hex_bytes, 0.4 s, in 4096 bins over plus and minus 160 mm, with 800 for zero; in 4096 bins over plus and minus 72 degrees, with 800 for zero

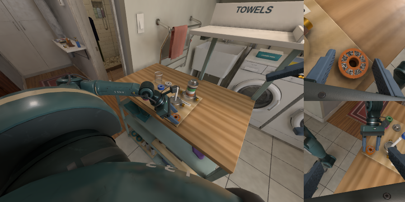R 267 133 148, -72 62 31, 11 -34 94, 110. L 121 406 328, 68 73 -8, -11 0 -99, 63. Base. Camera 438, 0 68 74, 100 0 0

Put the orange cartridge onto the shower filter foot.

8008008008008008000007FE8028098008008007AB800800800
